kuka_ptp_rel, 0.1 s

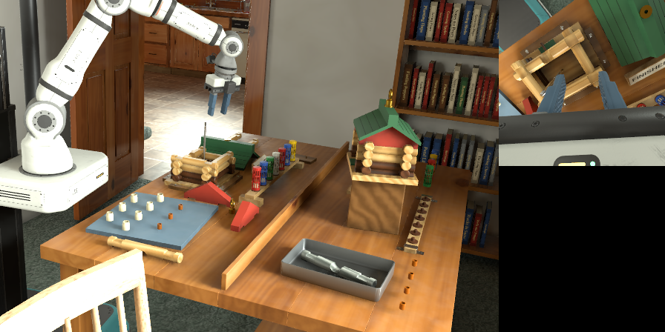R joints -29 24 91 10 71 59, 500 287 218, -17 9 -98, 56 83 -2, 44. Torso joints 417. Base. Camera 1018 -1492 654, -21 93 -32, 97 24 6

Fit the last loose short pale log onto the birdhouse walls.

PTP_REL {A1 -1.55, A2 1.15, A3 -1.03, A4 0.13, A5 -1.66, A6 5.19}
